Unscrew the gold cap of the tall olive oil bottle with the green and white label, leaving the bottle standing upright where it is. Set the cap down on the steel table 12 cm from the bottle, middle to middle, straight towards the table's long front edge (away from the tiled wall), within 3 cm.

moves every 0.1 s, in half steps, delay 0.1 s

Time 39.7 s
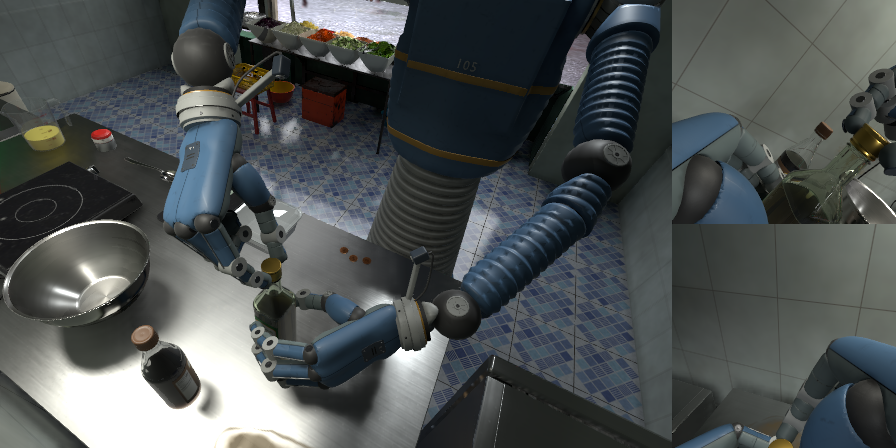C545 R481607330550585485469502405011t526548697i529600699m512571602r481568591e461533481 L483645329421534551554500584055t526464697i537383700m508382699r478383694e636591387

Rt502515496i502485496m500501499r500501499
Rt501505499i501494499m500501500r500500499
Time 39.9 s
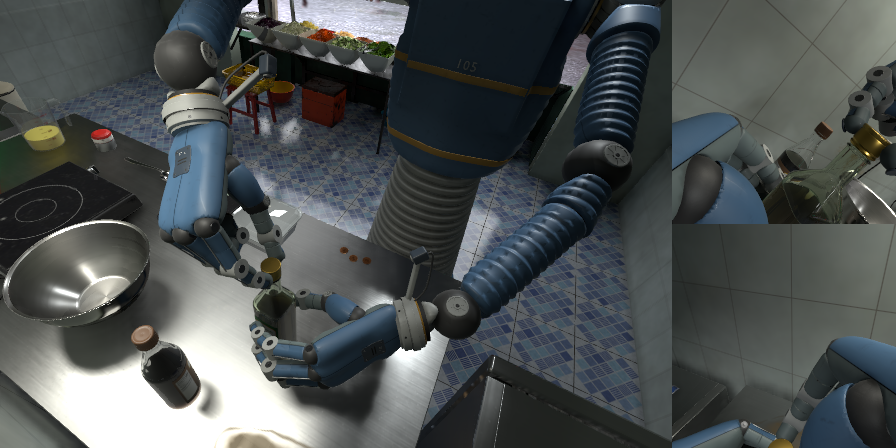C545 R481607330551585487474501403011t526548697i529600699m512571602r481568591e462536480 L483645329421534551555500584055t526464697i537383700m508382699r478383694e636591387

Rt500499500i500501500m500499500r500499500
Rt500498500i500502500m500499501r500499501
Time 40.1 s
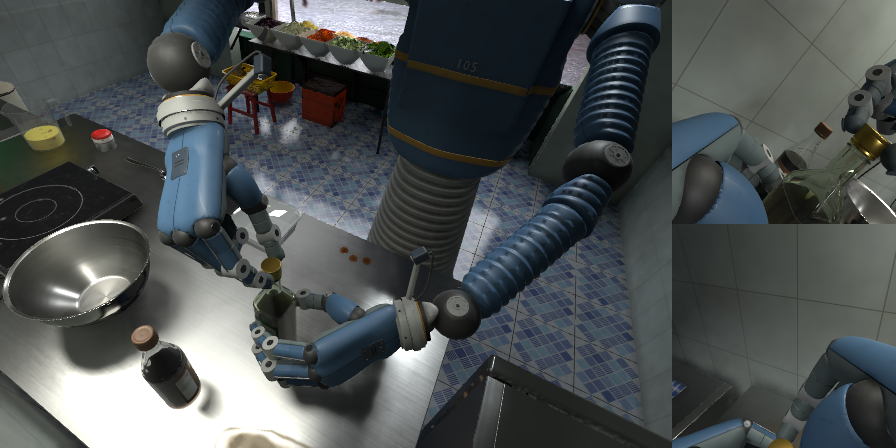C545 R481607330552585488475501403013t526548697i529601700m512572601r481569590e462537480 L483645329421534551555500584055t526464697i537383700m508382699r478383694e636591387

Rt500497500i500502500
Rt500496500i499503500
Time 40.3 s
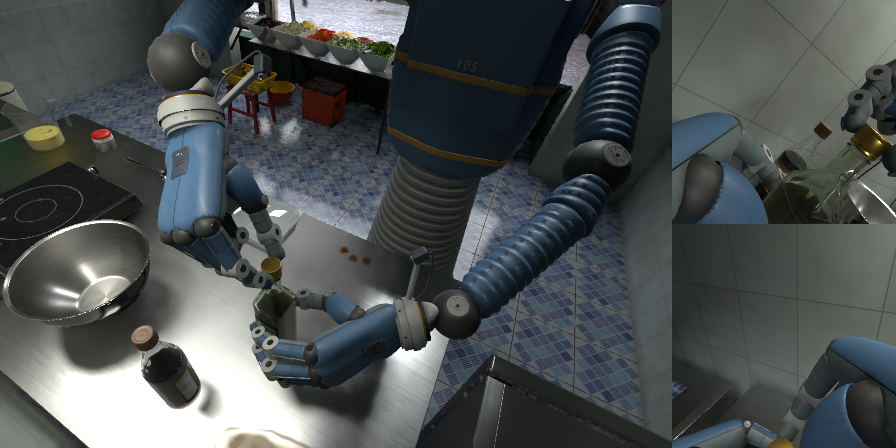C545 R481607330552584487475501403015t526546697i529603700m512571602r481568591e462537480 L483645329421534551555500584055t526464697i537383700m508382699r478383694e636591387

Rt500494500i499507499m500498505r500498506
Ri499508499m499499511r500498508
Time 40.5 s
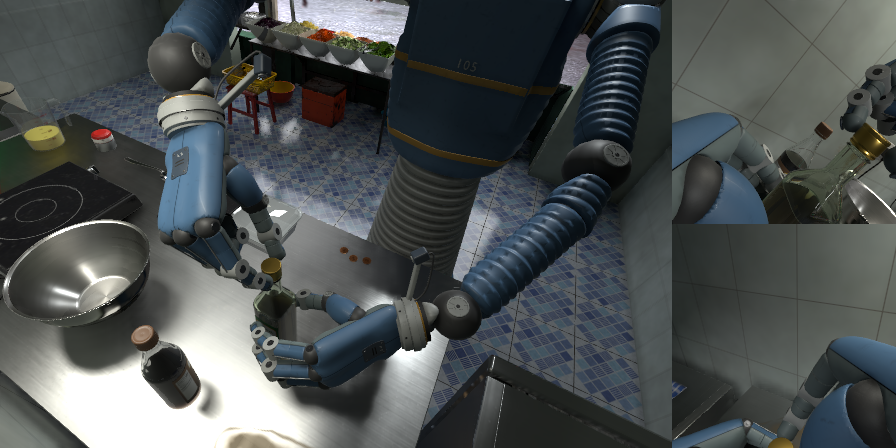C545 R481607330552584487475501403018t526544697i528605700m512571602r481568591e462537480 L483645329421534551555500584055t526464697i537383700m508382699r478383694e636591387

Ri499505500m499498511r500499509
Rm500500503r500499509
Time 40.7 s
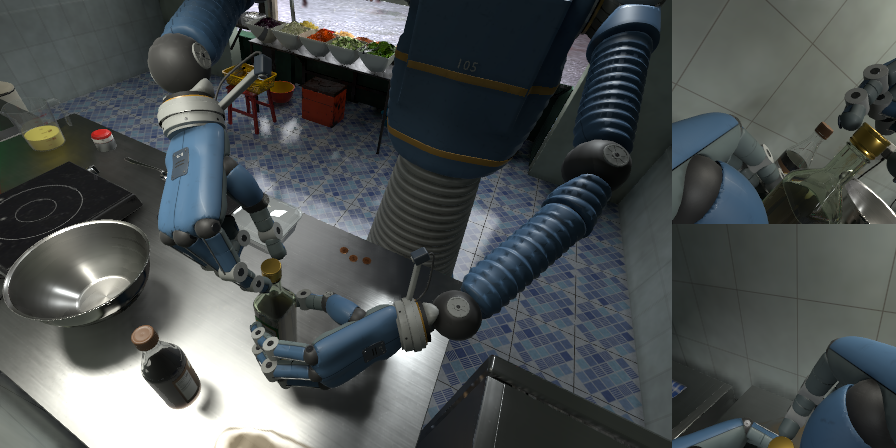C545 R481607330552584488475501403023t526541697i528610699m511569610r481566597e462537480 L483645329421534551555500584055t526464697i537383700m508382699r478383694e636591387

R504492501499502502500t501498501m500502506r500499507 L506492506
R505490504499512502500m500502506
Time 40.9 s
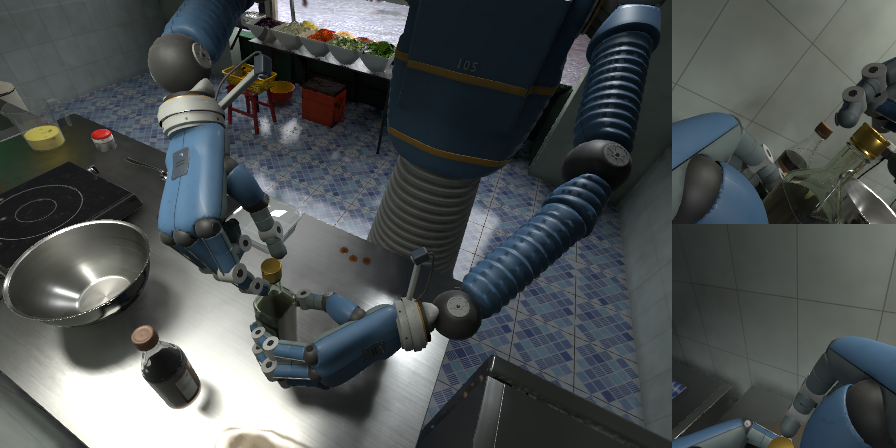C545 R481607330552584487475501403024t526540697i527612700m511569612r482565603e462537480 L483645329421534551555500584055t526464697i537383700m508382699r478383694e636591387

R504488506499524502500
R506488508499534502500m500500503r500500501
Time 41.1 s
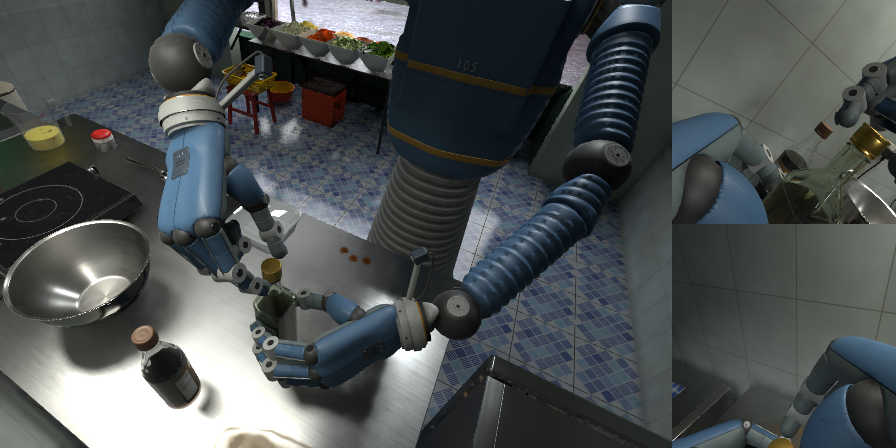C545 R481607330551585486472501404026t526539698i527612700m511570617r481565606e461534481 L483645329421534551555500584055t526464697i537383700m508382699r478383694e636591387

R508490509499538502500e506440500
R508492509500540500500
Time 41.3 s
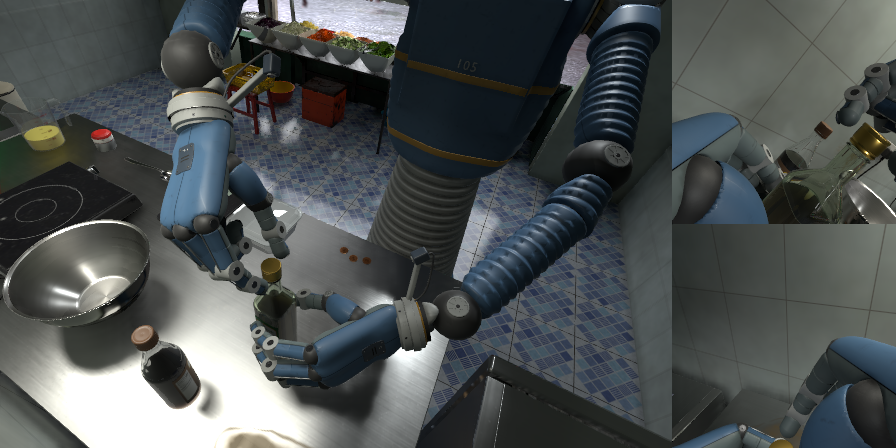C545 R481606330550585480462500407026t526538698i527611700m511570619r481565606e460527484 L483645329421534551555500584055t526464697i537383700m508382699r478383694e636591387

R510496508502540501500
R512496508502536501500
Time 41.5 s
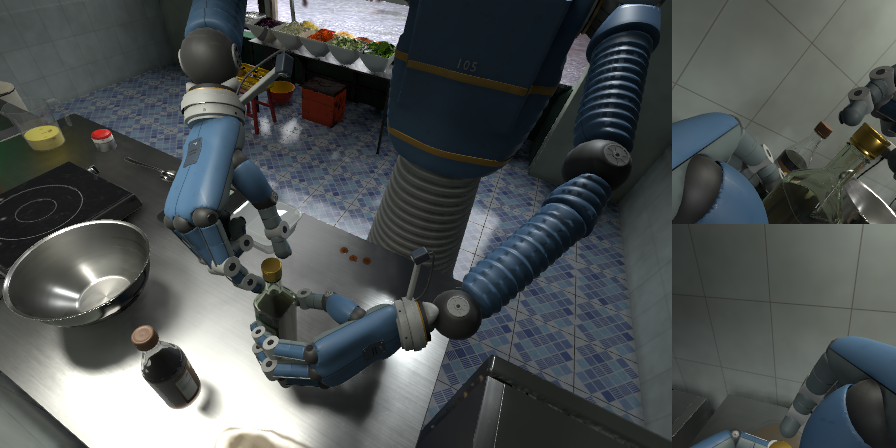C545 R481606330547584474452500412026t526538698i527611700m511570619r481565606e461518484 L484645329421534551555500584055t526464697i537383700m508382699r478383694e636590387

R510496508501530503500
R510494508501524503500
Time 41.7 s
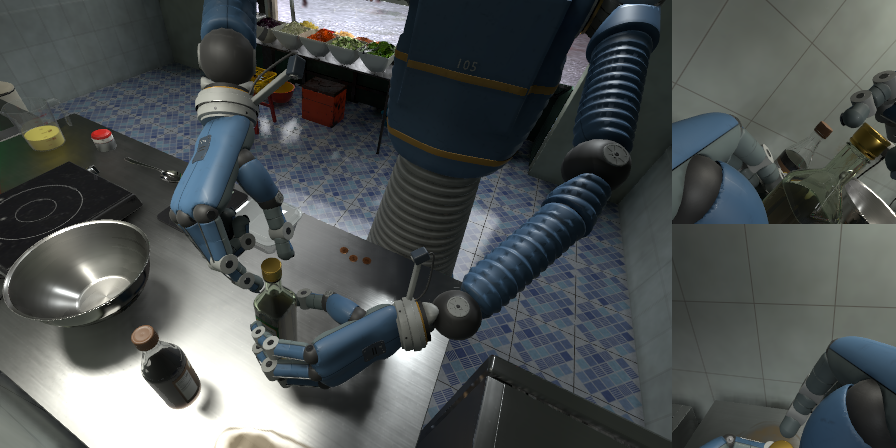C545 R481606330545584469443501418026t526538698i527611700m511570619r481565606e466509482 L484645329421534552555500584055t526464697i537383700m508382699r478383694e636590387

R513496506503522503500
R513496506504520501500e576448450
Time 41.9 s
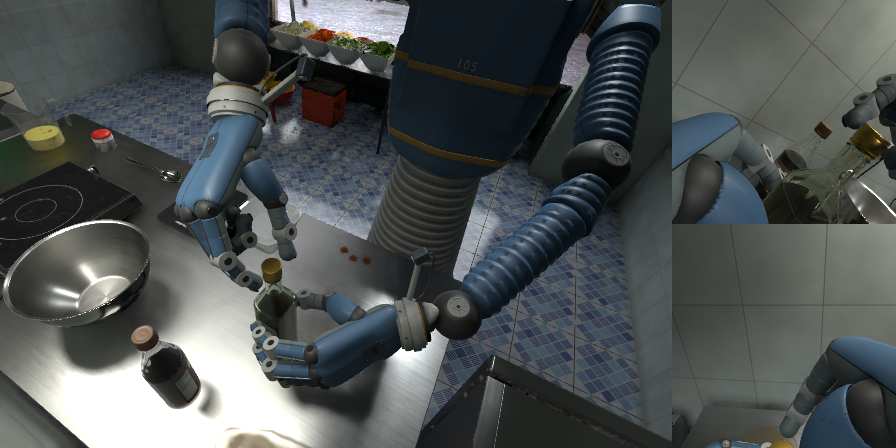C545 R481606330543584466438500422026t526538698i527611700m511570619r481565606e472501480 L484645329421534552555500584055t526464697i537383700m508382699r478383694e636591387

R515500507504520501500e586452445
R512500508503520503500e593456445
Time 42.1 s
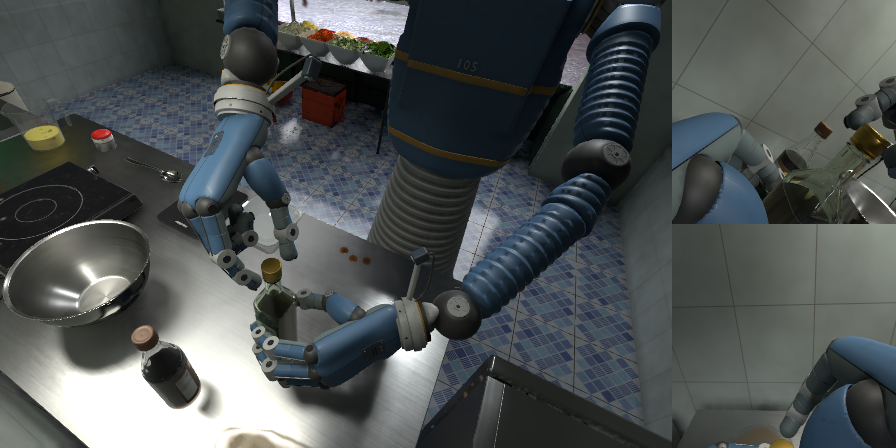C545 R481606331541584465433501426026t526538698i527611700m511570619r481565606e480494476 L483645329421534551555500584055t526464697i537383700m508382699r478383694e636590387

R511500510503522503500e587466449
R509500511503522503500e581476454
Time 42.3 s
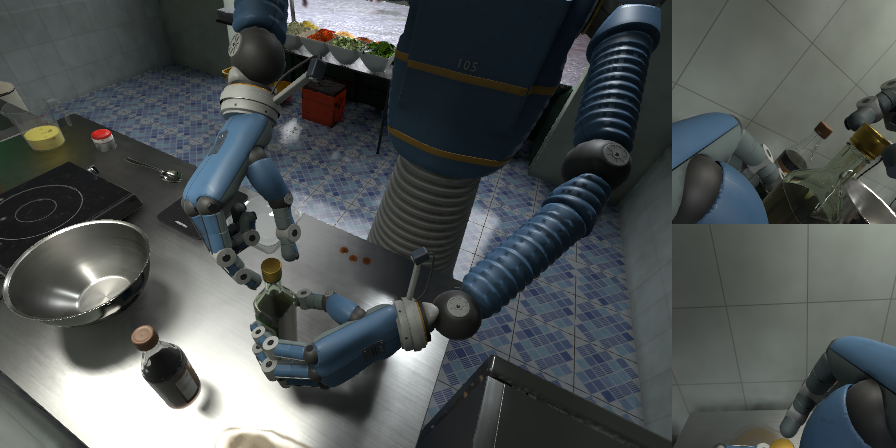C545 R481607331539584463429502429026t526538698i527611700m511570619r481565606e489488472 L483645329421534551555500584055t526464697i537383700m508382699r478383694e636590387

R509502511501530503500e553494467
R507500511499544502500
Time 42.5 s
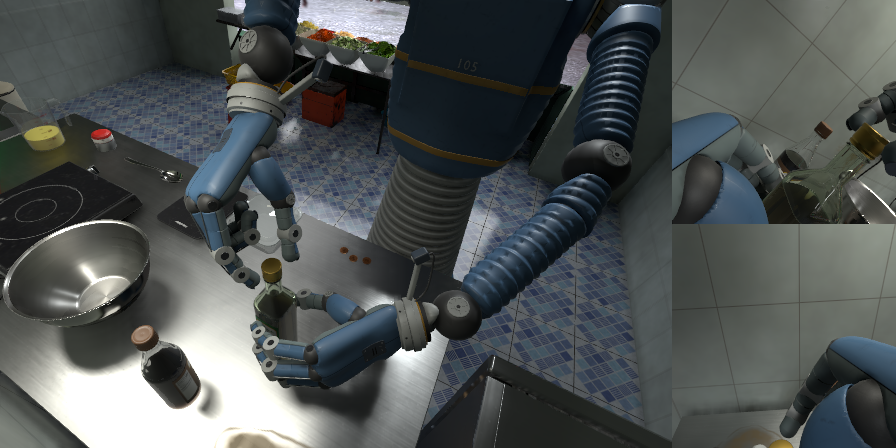C545 R481606331537585461425502434026t526538698i527611700m511570619r481565606e494486470 L484645329421534551555500584055t526464697i537383700m508382699r478383694e636590387

R511498510497558501500
R511498510499570502500
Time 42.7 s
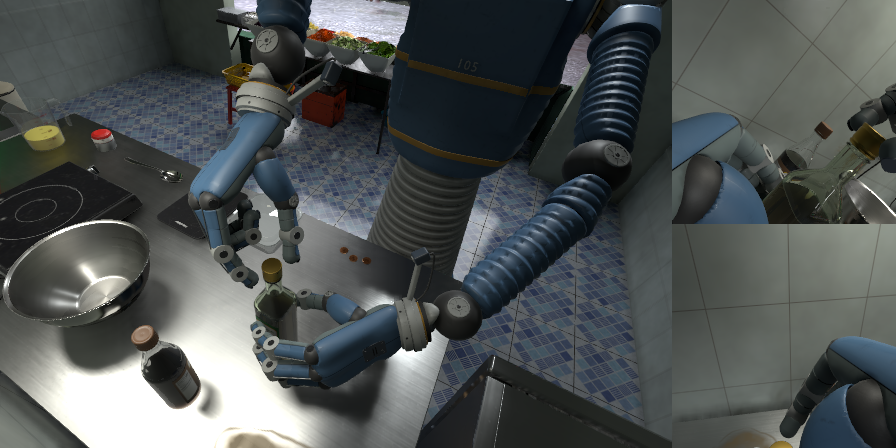C545 R481606330531585457417501444026t526538698i527611700m511570619r481565606e494485470 L484645329421534551555500584055t526464697i537383700m508382699r478384694e636591387

R518498508499578502500
R521500507502586501500 Lt503465491m500510497
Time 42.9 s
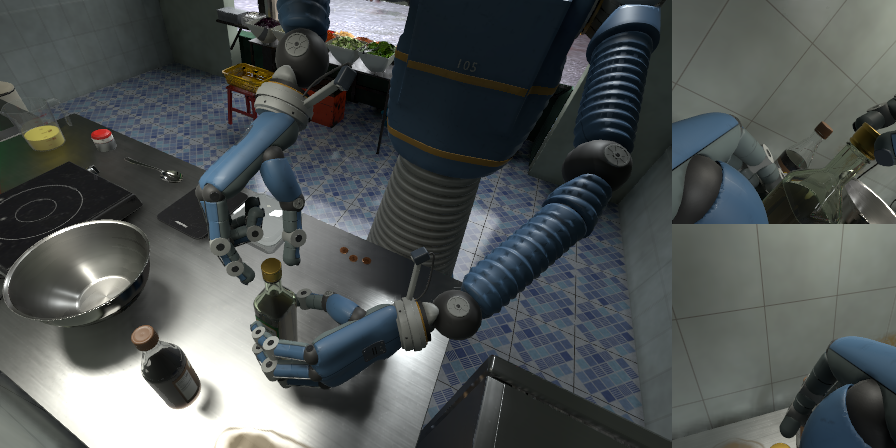C545 R481606331522584450408501461026t526538698i527611700m511570619r481565606e501484467 L483645329421534551555500584055t526464697i537383700m508382699r478383694e636591387

R523500508502590501500
R521500507504590501500
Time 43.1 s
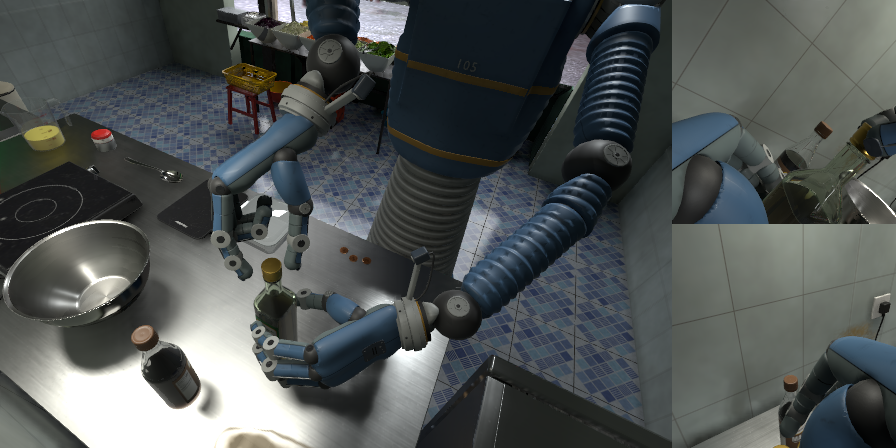C545 R481605330509584446401501485026t526538698i527611700m511570619r481565606e511485461 L484645329421534551555500584055t526464697i537383700m507382699r478384694e636591387

R521502505504590501500e592606411
R521504505504582499500
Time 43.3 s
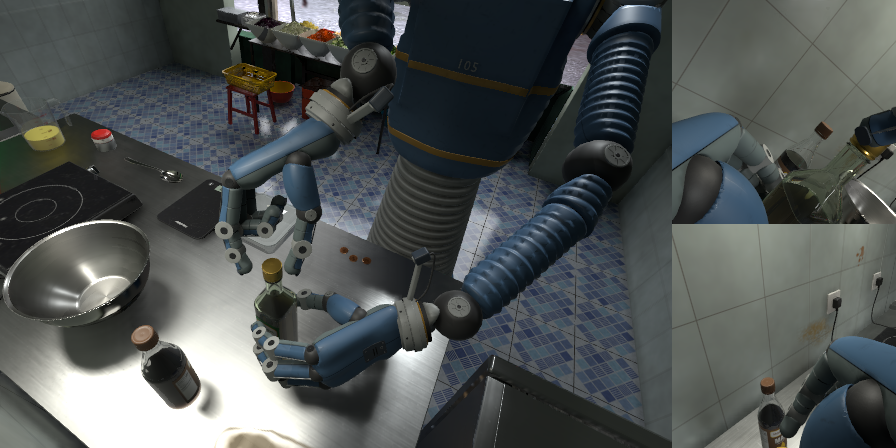C545 R481605331495584446401500511026t526538698i527611700m511570619r481565606e519490455 L484645329421534551555500584055t526464697i537383700m507382699r478384694e636591387

R520504505503568499500
R515504505501546498500
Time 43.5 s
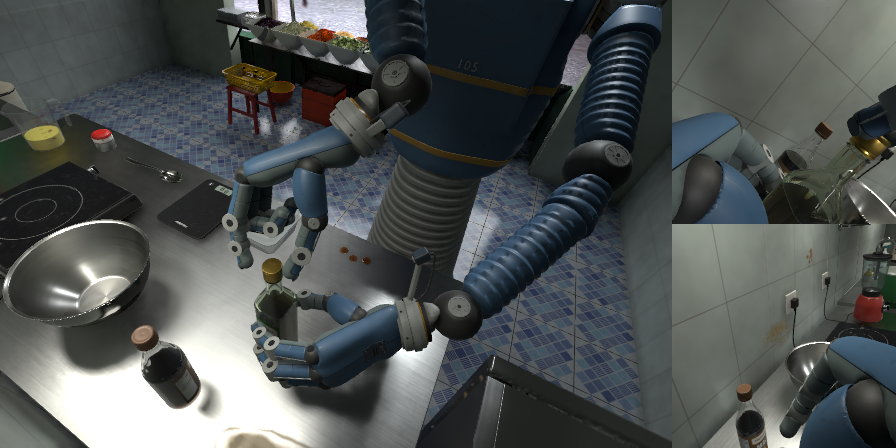C545 R482605331482584450406500534026t526538698i527611700m511570619r481565606e525498450 L484645329421534551555500584055t527464697i537383700m507382699r478384694e636590387

R511504506
hold
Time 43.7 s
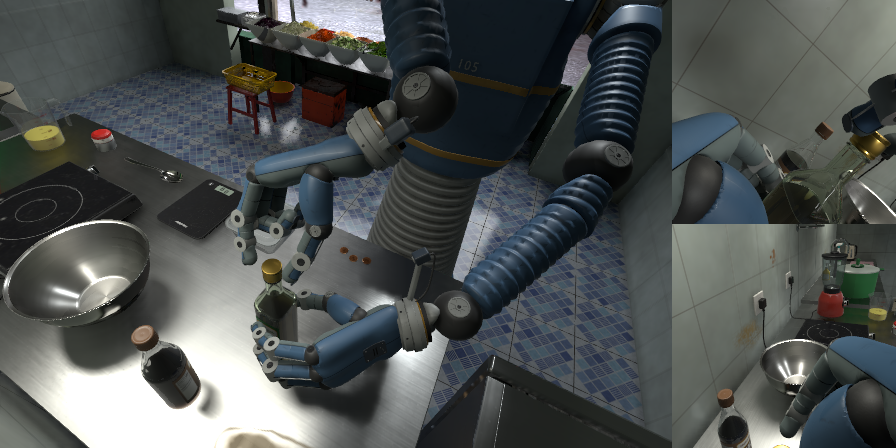C545 R483606331476585453411500546026t526538698i527611700m511570619r481565606e528502447 L484645329421534551555500584055t527464697i537383700m507382699r478384694e636590387

hold
L502492507
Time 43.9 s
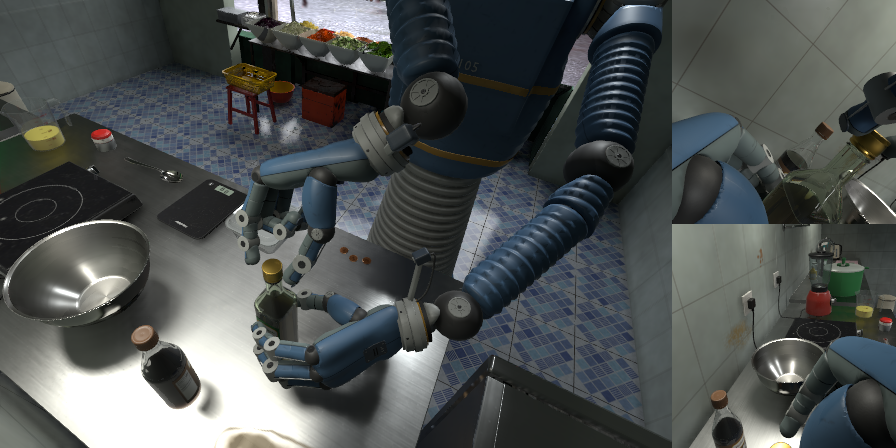C545 R483606331475585453412500548026t526538698i527611700m511570619r481565606e528502447 L484645329421534551555500584055t527464697i537383700m507382699r478384694e636591387

hold
Rt500507499i501495500
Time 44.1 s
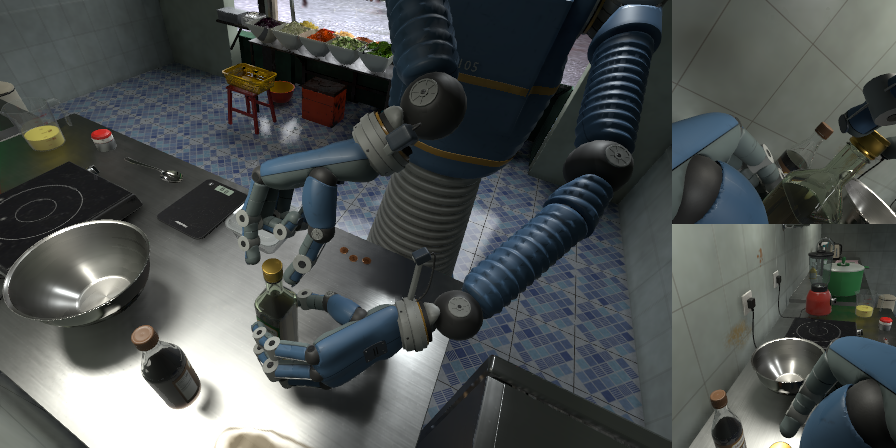C545 R483606331475585453412501548026t526538698i527611700m511570619r481565606e528502447 L484645329421534551555500584055t527464697i537383700m507382699r478384694e636591387

R501496504t500513500i501489501
R501496504500498500500t500512500i501489501
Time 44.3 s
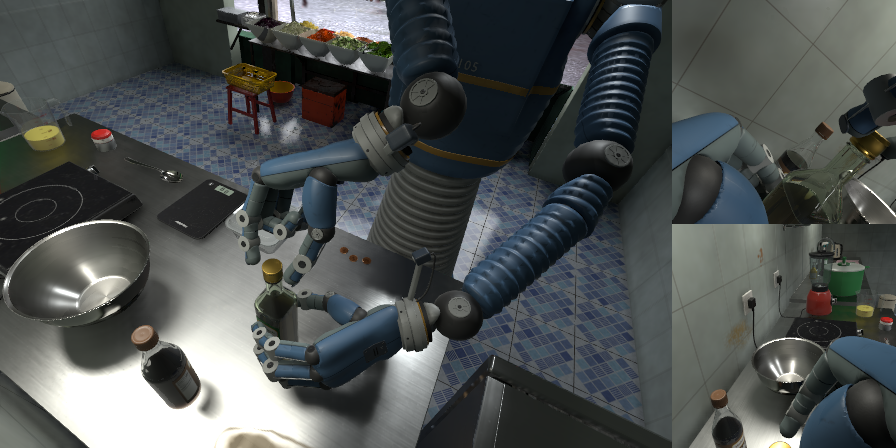C545 R483606331475585453412501548018t527545698i528607700m511570619r481565606e528502447 L484645329421534551555500584055t527464697i537383700m507382699r478384694e636590387

R501496504500490500500t500510500i501488500
R496496505500478500500t500500499i500497498
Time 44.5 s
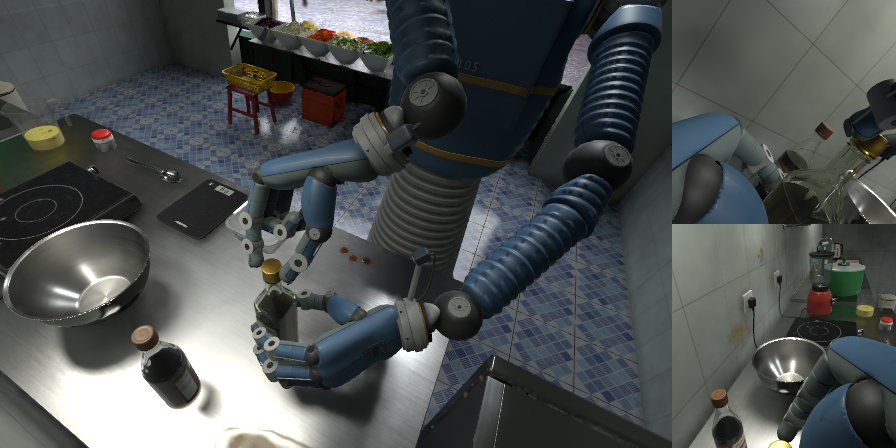C545 R484606331475585453412501547012t527548699i528603701m511570619r481565606e528502447 L484645329421534551555500584055t527464697i537383700m507383699r478384694e636590387

R492496506500460500500t501508497i502491496m500500496r500500496e457472521
R489496507500448500500t501516494i502484494m500499495r500500495e442458533
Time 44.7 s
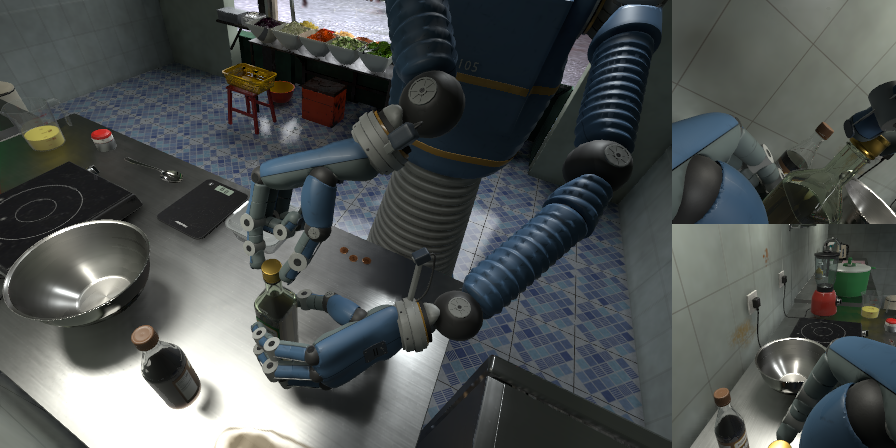C545 R484606331478585451409500541013t527547698i528602700m511570619r481565606e526498449 L484645329421534551555500584055t527464697i537383700m507383699r478384694e636590387

R489494509500440500500t501519494i503483495m500499495r500500495e433454541
R489492507501436498500t501519495i503482495m500500495r500500495
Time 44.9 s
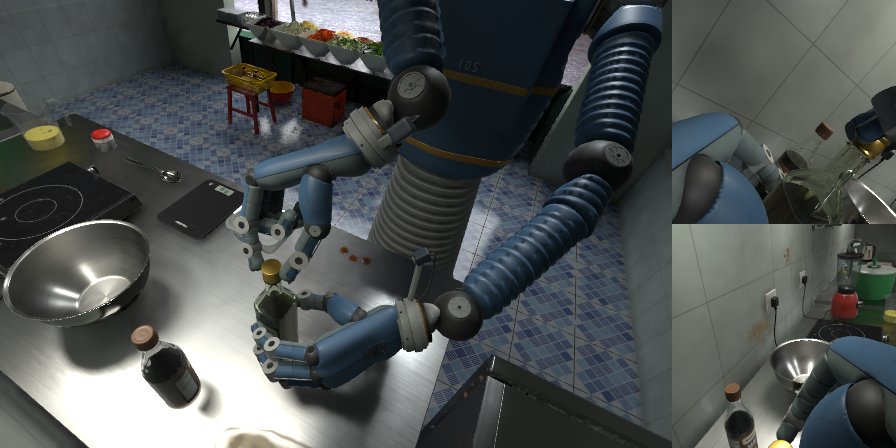C545 R483606330485585449404500527011t527549697i529601699m511570615r482565602e521492453 L484645329421534551555500584055t527464697i537383700m507383699r478384694e636590387

R492492506501436498500m500500495r500501495
R492492504501436498500m500500495r500501496
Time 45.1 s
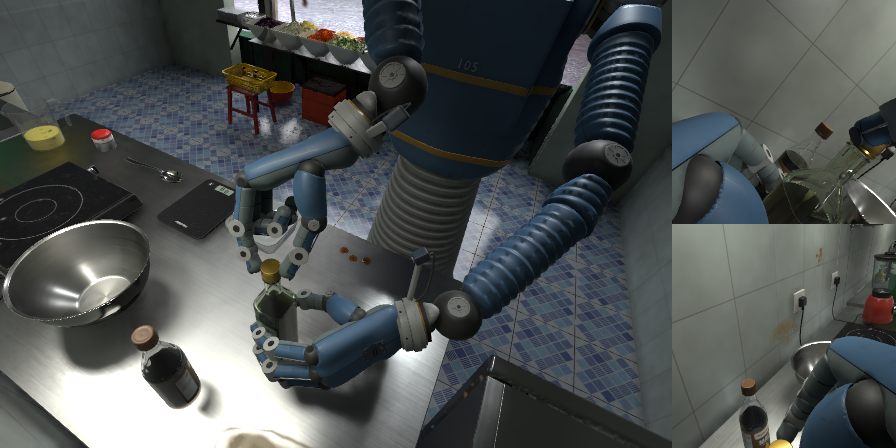C545 R482606331495585447400500509010t527549697i529601699m511570612r482565599e516487457 L484645329421534551555500584055t527464697i537383700m507383699r478384694e636590387

R492492504500436500500m500500495r500501496
R490494503500436500500m500500495r500501496e414506536
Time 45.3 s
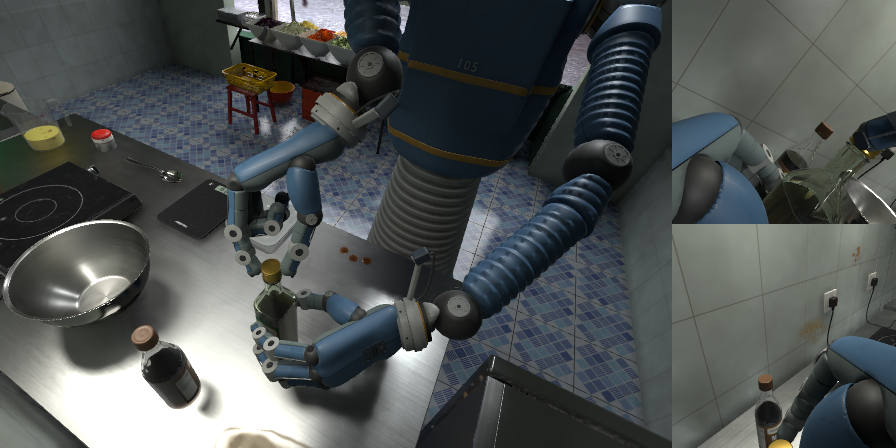C545 R482606331505585448400500491010t527549697i529601700m511570609r481566596e511484461 L484645329421534551555500584055t527464697i536383700m507383699r478384694e636590387

R490494503498436499500m500500495r500501496
R490494503499436497500m500501496r500501496
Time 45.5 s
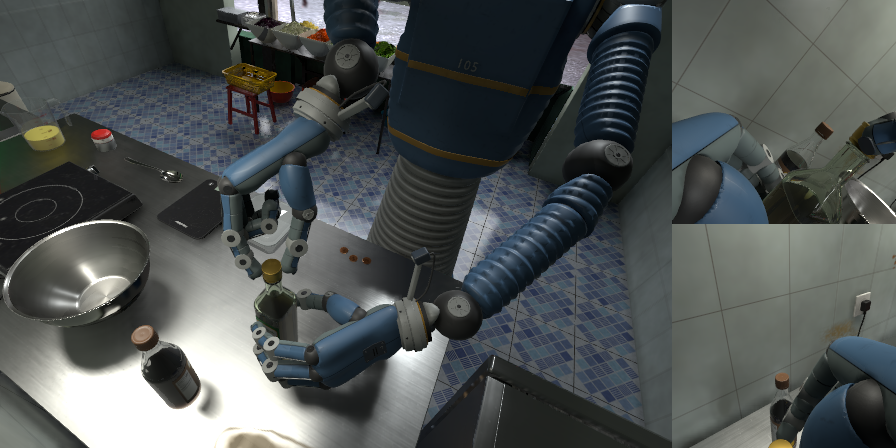C545 R482606331514585450404500473010t527549697i529601700m511570606r481567594e504484465 L484645329421534551555500584055t527464697i537383700m507383699r478384694e636591387

R494498506501436498500
R497506508501440498500m500502498r500502498e475524498
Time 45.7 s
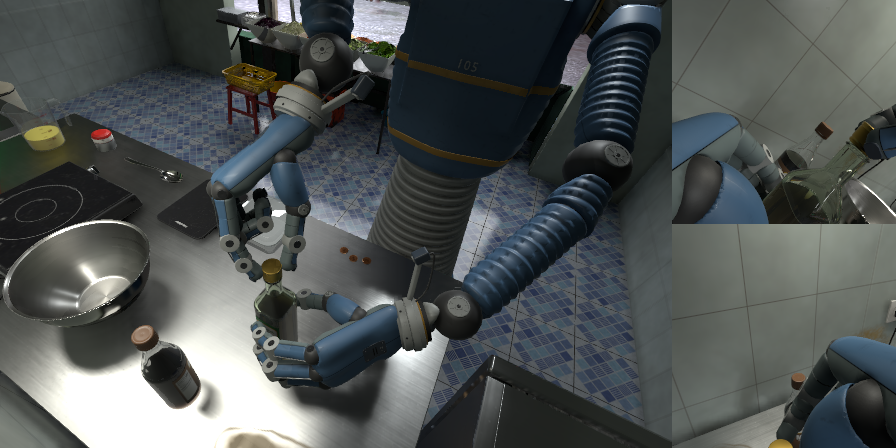C545 R482606331524585453410501456011t527549697i529601700m511571603r481567591e498484469 L484645329421534551555500584055t527464697i537383700m507383699r478384694e636591387

R501508509501452498500e557514458
R499498502498464499500e605512434
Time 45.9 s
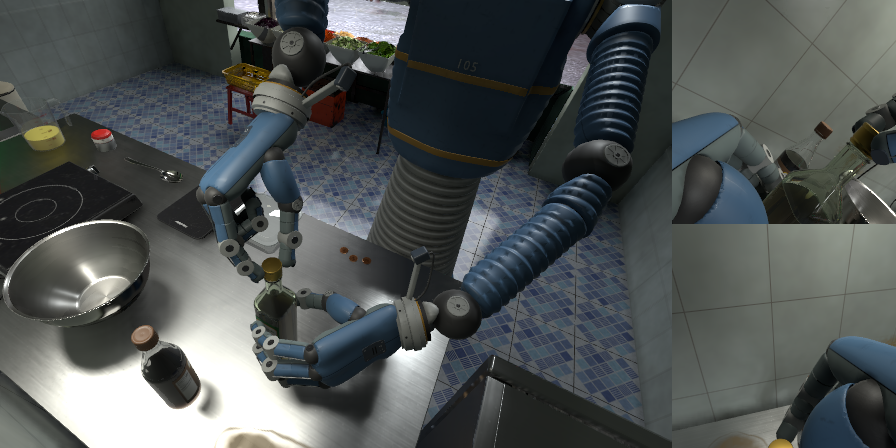C545 R481607331532585459419502441011t527549697i529601700m511572602r481569590e498484469 L483645329421534551555500584055t526464697i537383700m507383699r478384694e636591387

R503494499497474501500e602518435
R501492496497478501500
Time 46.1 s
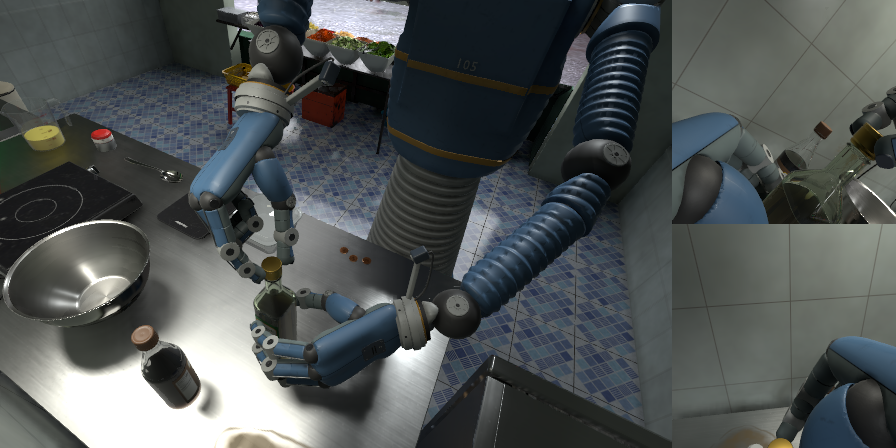C545 R481606331537585462426502433011t527549697i529601700m511572602r481569590e505484465 L483645329421534551555501584055t526464697i537383700m507383699r478384694e636591387

R501494496497480501500
R499492497497472501500
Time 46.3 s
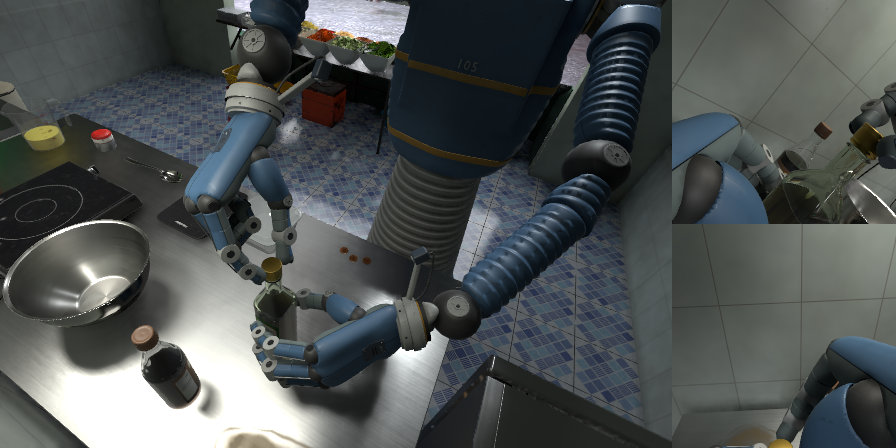C545 R481606330539585464431502428011t526549697i529601700m511572602r481569590e509485462 L484645329421534551555500584055t526464697i537383700m507383699r478384694e636591387

R499490497497458501500
R497492497497446501500
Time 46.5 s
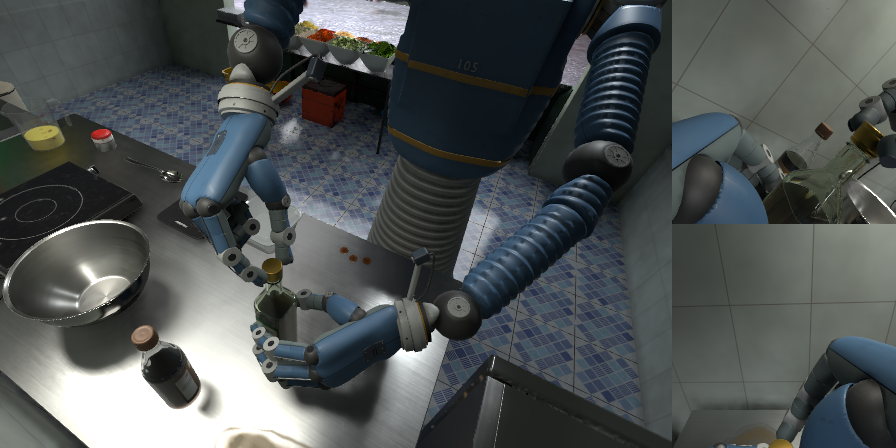C545 R482606330542585467437501423011t526549697i529601700m511572602r481569590e508487461 L484645329421534551555500584055t526464697i537383700m507383699r478384694e636591387

R497492495499440502500
R497492497500444500500
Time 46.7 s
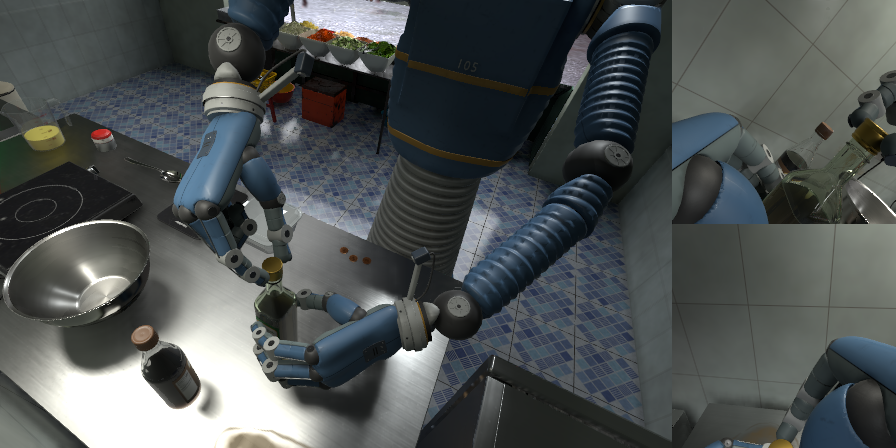C545 R482605330546585474450501413011t526549697i529601700m511572602r481569590e506492459 L484645329421534551554500584055t527464697i537383700m507383699r478384694e636591387

R498490499498454499500
R501492503498470499500
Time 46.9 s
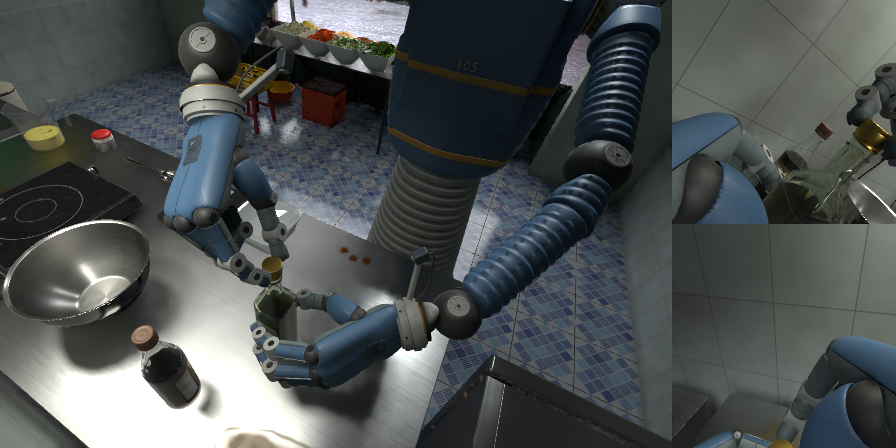C545 R481605329550585483465502406011t526549697i529601700m511572602r481569590e504499457 L484645329421534551554500584055t527464697i537383700m507383699r478384694e637591387

hold
hold
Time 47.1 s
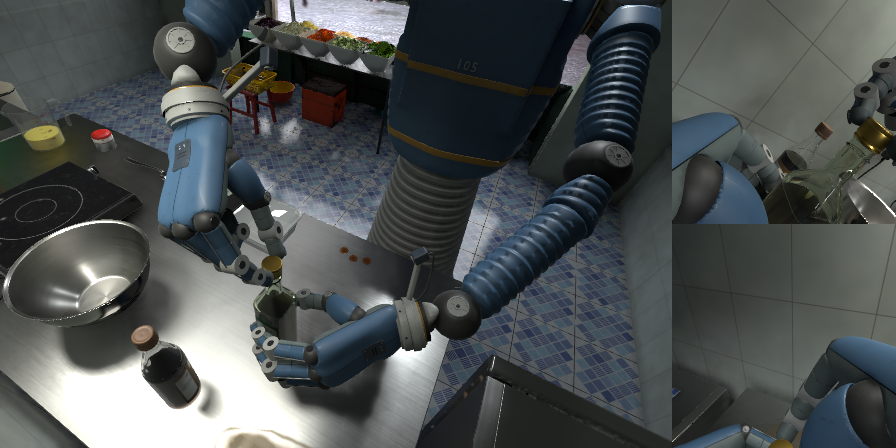C545 R481604330551585488474501403011t526549697i529601700m511572602r481569590e502502456 L483645329421534551555500584055t527464697i537383700m507383699r478384694e637591387

R503496503498500499500
R503496503
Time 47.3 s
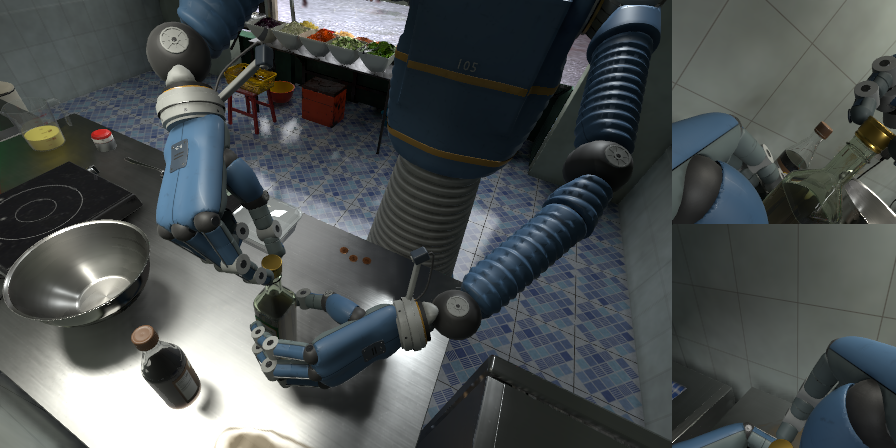C545 R481604330551585488475501403011t526549697i529601700m511572602r481569590e502502456 L483645329421534551555500584055t527464697i537383700m507383699r478384694e636591387

Rt503518495
Lt502475494i500515497m500507498r500503499
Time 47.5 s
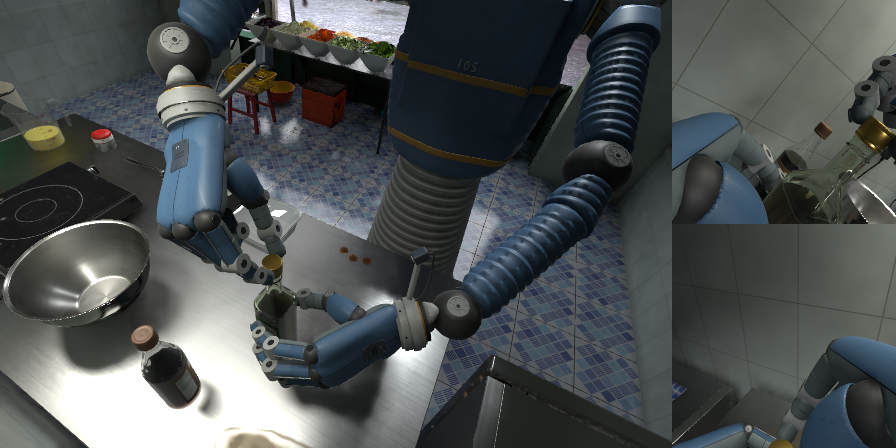C545 R481604330551585488475501403011t526549697i529601700m511572602r481569590e502502456 L484645329421534551555500584055t527464697i537383700m507383699r478384694e636591387

R503488503 Lt501493499i500504500m500502500r500501500
R503480503 Lt500501500i500499500m500499500r500499500
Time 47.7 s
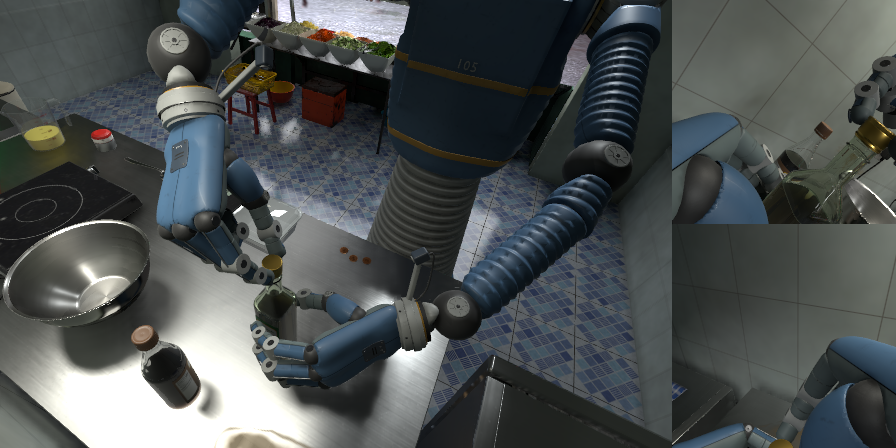C545 R481604330552585487475501403011t526549697i529601700m511572602r481569590e502502456 L483645329421534551555500584056t527464697i537383700m507383699r478384694e636591387

R503470503 Lt500502500i500498500m500498500r500497500
R503464505e494520494 Lt500502500i500497500m500496500r500496500
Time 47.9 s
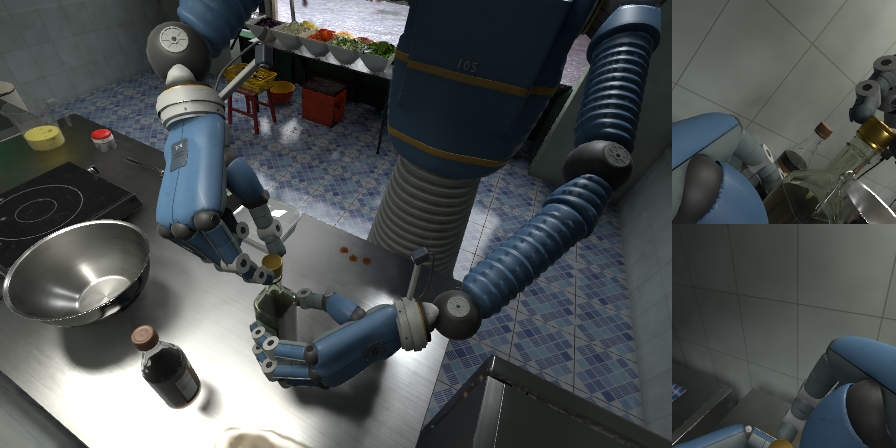C545 R481603329552585487475501403011t527549697i529601700m511572602r481569590e502501457 L483645329421534551555500584059t526466698i537382700m507381699r478383694e636591387

R504462508500502500500 Lt500504500i500496500m500495500r500495500
R505464510500504500500 Lt500515500i500488500m500487500r500487500
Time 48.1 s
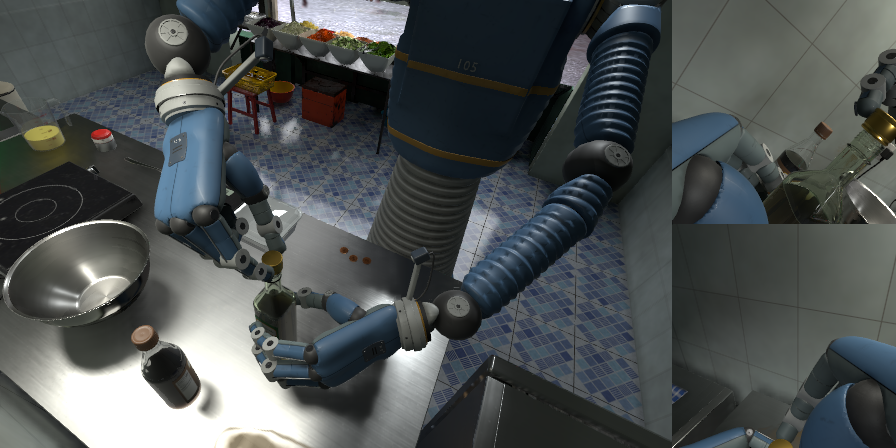C545 R481600330552585487475501403011t527549697i529601700m511572602r481569590e502499457 L483644329421534551555500584062t526468698i537380700m507379699r478380694e636590387

R510472520500510500500 Lt500521500i500483500m500482500r500482500
R516482533500518500500 Lt500516500i500487500m500488500
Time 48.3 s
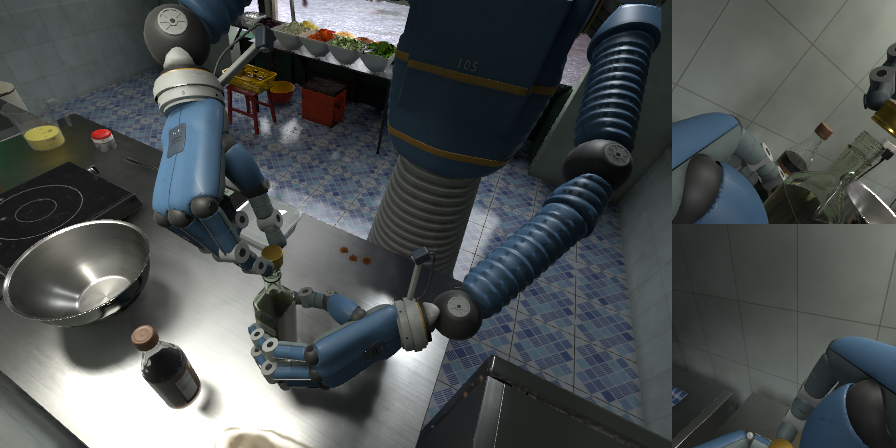C545 R482598330551585487474501404011t527549697i529601700m511572602r481569590e503496458 L484645329421534551555500584079t526476698i537372700m507371699r478372694e636590387

R524486546500528500500 Lt500507500
R532488562500534500500 L509492505
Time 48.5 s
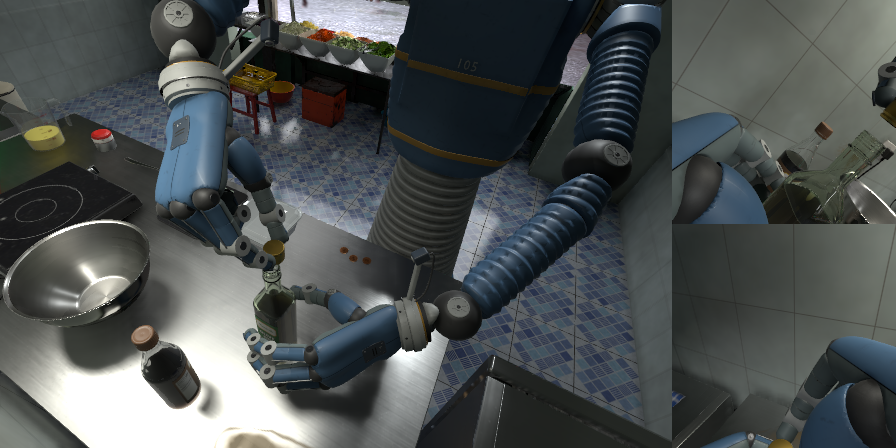C545 R483597332551585484468501405011t527549697i529601700m511572602r481569590e505489461 L483645329421534551555500584098t526487698i537364700m507363699r478362694e636590387

R537490572500540500500e520418547 L522486497
R539492577500542500500e507424555 L536480487
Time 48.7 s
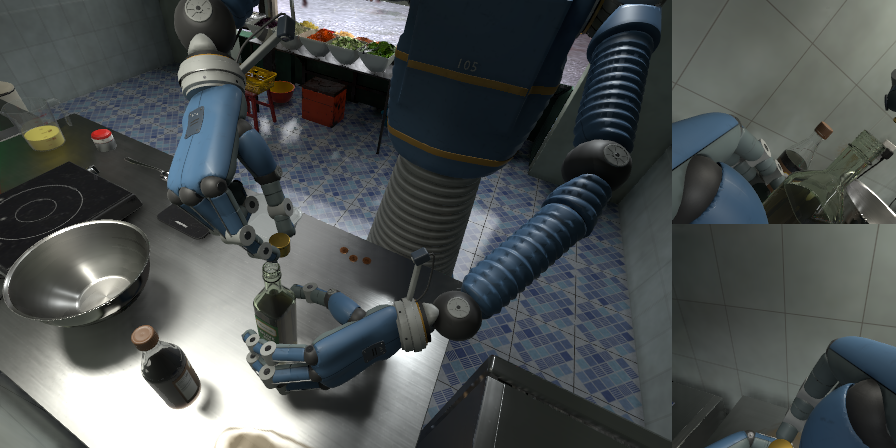C545 R485596337549584478458500409011t527549697i529601700m511572602r481569590e507480467 L484645329421534552555500584099t526488698i537363700m507363699r478362694e636590387

R534496568502536501500e495448547 L543478479
R526500553503528499500e495472528 L543478479
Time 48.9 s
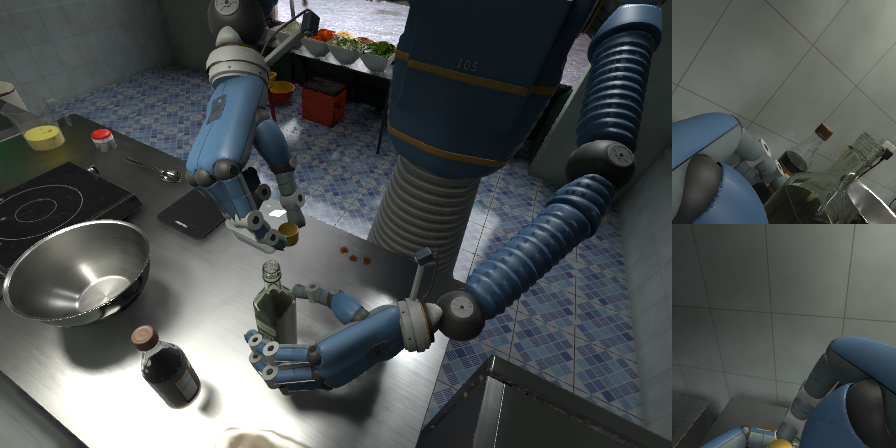C545 R488595342545584471447499415011t527549697i529601700m511572602r481569590e505472474 L486643327421534551555500584099t526488698i537363700m507363699r478362694e640590385

R522506541503520499500e495490513 L538480481
R523510533503516497500e521494494 L538480481
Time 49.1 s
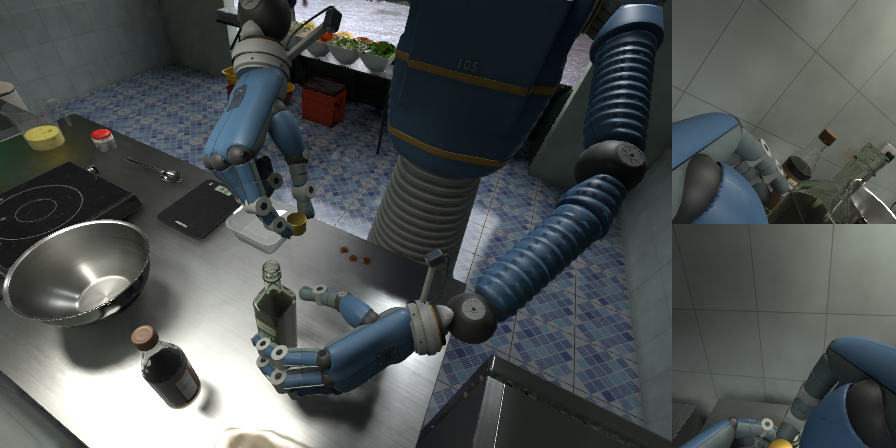C545 R490595346542585468440500420011t527549697i529601700m511572602r481569590e503470478 L490642326421534551555500584099t526488698i537363700m507363699r478362694e642589384

R521508530503518499500e566490474 L541478480
R528512535502522501500e605490458 L553470474
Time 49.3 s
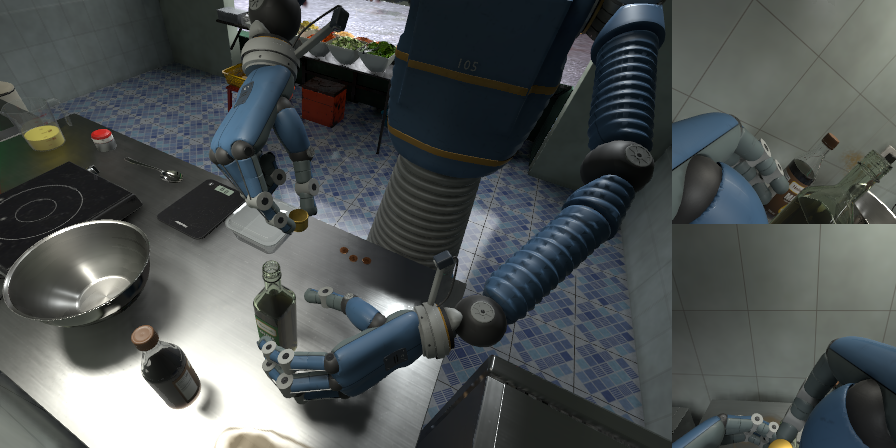C545 R490595348541584465436500423011t527549697i529601700m511572602r481569590e510467476 L492641324421534551555500584099t526488698i537363700m507363699r478362694e645588382

R531518540502528501500e619496454 L564462467
R533526541502532501500e622508453 L574454462
